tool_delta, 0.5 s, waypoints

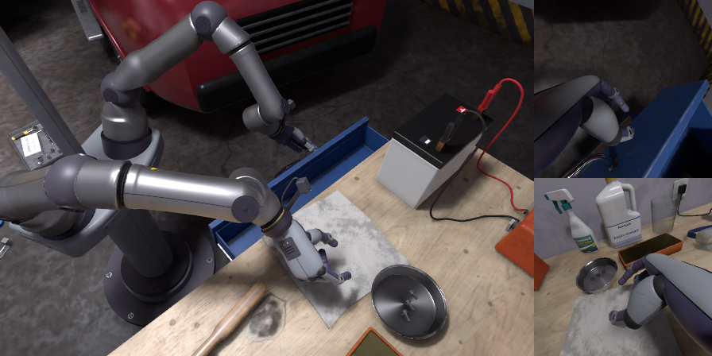R 135 669 287, 69 69 21, 17 12 -98, 29, tips 16 16 136, 26 87 138, 5 36 99, -11 31 88. L 145 862 760, 81 46 -36, 4 -66 -75, 11, tips 17 -28 137, 25 -74 138, 6 -36 99, -11 -31 88. Camera 1654, -1 80 60, 100 2 0

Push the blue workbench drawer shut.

R452461400488506517510t500493500i500507500m500500500r500500500 L493549571497496506501t500501500i500500500m500500500r500500500
